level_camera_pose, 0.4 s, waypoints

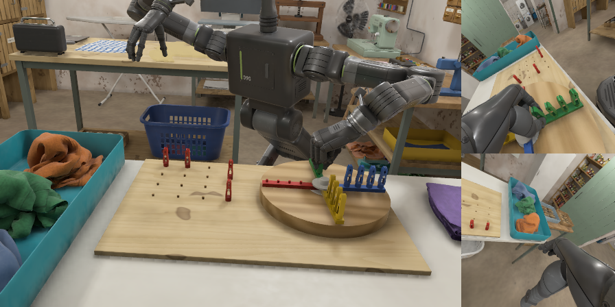R -244 236 1235, 0 100 0, -62 0 -78, 96, tips 15 -12 123, 21 106 124, 4 106 125, -13 107 122, -28 104 102. L 250 428 877, -4 99 15, 100 4 3, 0, tips 15 -34 124, 16 -54 126, 7 -45 62, -10 -42 56, -22 -42 51. Base. Camera 510, 2 42 91, 100 -4 0
R439559559500600500438500422096t500500500i500500500m500500500r500500500l500500500 L562607469496599515600504503000t500500500i500500500m500500500r500500500l500500500 B500500500

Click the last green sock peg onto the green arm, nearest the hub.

L563611470496599516600503503000t502487496i502513495l501501501
